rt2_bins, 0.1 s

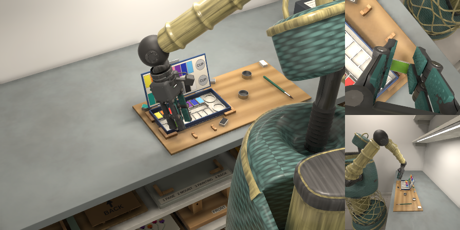R 479 181 844, -22 -26 -94, -75 67 -1, 29. Camera -638 466 1827, 75 -18 -64, -23 -97 -1

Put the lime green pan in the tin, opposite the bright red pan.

0 132 127 128 128 128 140 209
